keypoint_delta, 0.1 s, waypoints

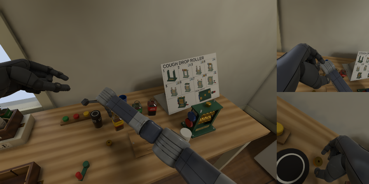R -160 551 502, 0 100 0, -15 0 99, 25, tips 15 19 124, 15 75 125, 7 44 74, -10 40 66, -21 39 59. L -190 181 266, 72 57 38, 47 0 -88, 19, tips 15 -23 124, 15 -70 126, 6 -44 74, -10 -40 66, -21 -39 59. Base. Camera 582, 0 63 78, 100 0 0

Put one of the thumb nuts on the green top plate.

R500512500500500496499500505t500500500m500500500r500500500l500499500 L499501500504498496500498504t500500501i500500500m500500500r500500499l500500500 B500500500
